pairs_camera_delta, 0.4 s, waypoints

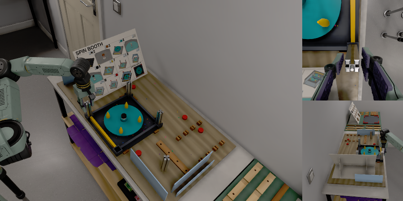R -324 23 1159, -9 66 75, -76 44 -47, 38. Base. Camera 1023, 9 -67 -74

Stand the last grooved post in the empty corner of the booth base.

position x=+3 y=-23 z=-25
